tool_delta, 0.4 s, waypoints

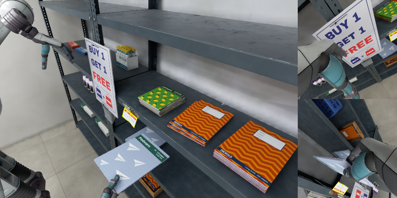R -133 681 426, 42 -28 86, 12 96 26, 5, tips 21 51 152, 28 76 154, 6 76 154. L -494 354 903, 0 100 0, -77 0 -64, 119, tips 21 14 152, 30 -130 154, 6 -130 154. Camera 1745, 0 54 84, 100 0 0

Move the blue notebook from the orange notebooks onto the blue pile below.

R467578561493498500495t504531485i501475490m500488495 L500501500500500500500
